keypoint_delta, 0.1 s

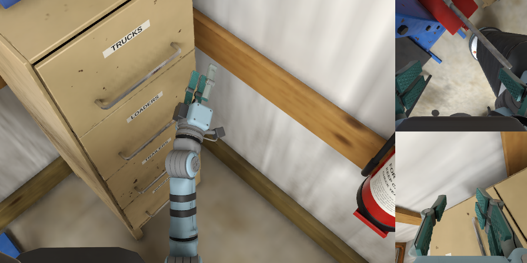R -4 765 591, 23 -11 97, -52 83 21, 50. L -638 561 178, 0 100 0, 100 0 0, 120. Camera 821, -2 87 49, 100 3 0

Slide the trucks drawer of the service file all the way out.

R509517498471470496475471502 L500500500
